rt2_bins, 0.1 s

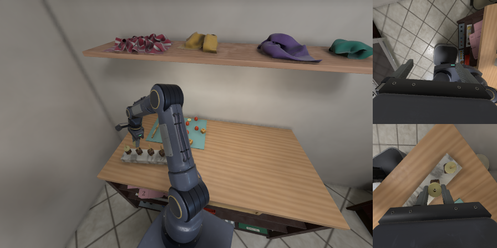R 498 -368 959, 10 24 -97, 93 -38 0, 32. L 370 246 1285, 0 0 -100, 0 -100 0, 110. Base. Head -64 43. Camera 8 -75 1576, 32 -65 -69, -90 -44 0

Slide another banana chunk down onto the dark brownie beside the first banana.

0 128 128 128 128 128 128 160 128 128 128 128 128 128 0 128 128 128 128 128
